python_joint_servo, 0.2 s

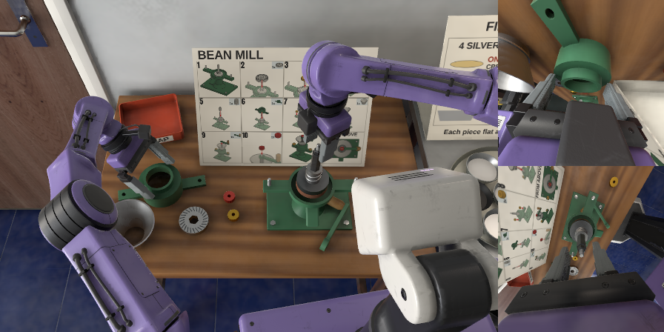R joints 126 23 78 94 -21 -111 -7, 449 -35 255, 0 0 -100, -94 -34 0, 44. L joints 115 31 20 57 26 -102 80, 558 312 61, -30 -49 -82, 86 -52 0, 94. Torso joints 627. Base. Camera -34 160 979, 54 -6 -84, -16 -99 -3
right.servo_j([2.206, 0.404, 1.354, 1.638, -0.362, -1.939, -0.117])
right.gripper.move(0.044)
left.servo_j([2.005, 0.534, 0.344, 0.994, 0.447, -1.780, 1.396])
left.gripper.move(0.094)
torso.move(0.627)
base.move(0.000, 0.000, 0.000)

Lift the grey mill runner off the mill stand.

right.servo_j([2.145, 0.422, 1.356, 1.692, -0.450, -1.882, -0.114])
left.servo_j([2.002, 0.534, 0.344, 0.992, 0.446, -1.778, 1.393])
torso.move(0.628)
